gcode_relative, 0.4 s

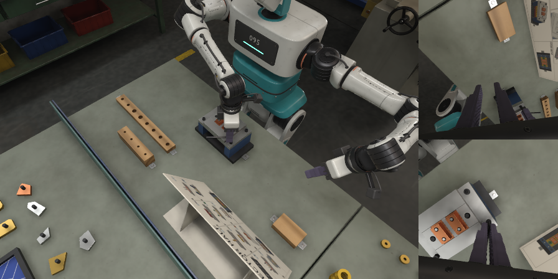R 397 142 126, -2 2 -100, 68 73 1, 6. L 340 449 208, 0 -42 -91, 94 -31 14, 26. Base. Camera 869 542 983, -39 -42 -82, -74 67 1

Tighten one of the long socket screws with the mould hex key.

T1 G91 G1 X-1.2 Y-0.3 Z0.0 A0.0 B-0.2 C-11.9 S0.0
